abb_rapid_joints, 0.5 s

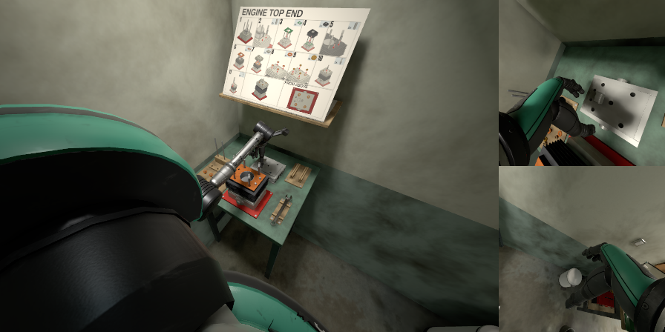R joints 18 73 28 112 78 -103 14, 378 -440 493, 0 0 -100, 100 0 0, 96, tips 15 -12 123, 21 106 124, 4 106 125, -13 107 122, -28 104 102. L joints 25 21 1 73 -4 -85 53, 520 430 85, -11 -14 -98, -47 -87 17, 72, tips 15 -3 124, 23 -90 125, 6 -90 125, -10 -40 66, -21 -39 60. Torso joints 405. Base. Head 43 45. Camera 64 56 641, 51 48 -71, 68 -73 -1
T_ROB_R: MoveAbsJ [17.5,72.9,28.4,112.4,77.7,-102.8,14.0], vmax, fine, tool0;
T_ROB_R: g_MoveTo 96.0;
T_ROB_R: Set_thumb [14.9,-12.0,123.1];
T_ROB_R: Set_index [21.1,105.6,124.2];
T_ROB_R: Set_middle [3.9,106.3,125.3];
T_ROB_R: Set_ring [-12.6,106.7,121.6];
T_ROB_R: Set_little [-28.2,104.4,102.2];
T_ROB_L: MoveAbsJ [25.4,20.7,1.0,73.2,-4.2,-84.6,53.3], vmax, fine, tool0;
T_ROB_L: g_MoveTo 71.7;
T_ROB_L: Set_thumb [15.1,-3.1,124.3];
T_ROB_L: Set_index [23.3,-89.9,125.5];
T_ROB_L: Set_middle [5.9,-89.8,125.0];
T_ROB_L: Set_ring [-9.8,-40.0,66.1];
T_ROB_L: Set_little [-21.3,-38.9,59.7];
Set_torso [405.5];
Set_base [0.0,0.0,0.0];
Set_head [43.0,44.9];

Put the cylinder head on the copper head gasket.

T_ROB_L: MoveAbsJ [29.3,17.8,5.8,67.5,-7.0,-90.2,66.2], vmax, fine, tool0;
T_ROB_L: g_MoveTo 71.4;
T_ROB_L: Set_thumb [15.3,-3.6,124.1];
T_ROB_L: Set_index [23.3,-90.1,125.5];
T_ROB_L: Set_middle [5.9,-90.0,125.1];
T_ROB_L: Set_ring [-9.8,-40.0,66.7];
T_ROB_L: Set_little [-20.3,-38.9,59.8];
Set_base [0.1,0.0,0.0];
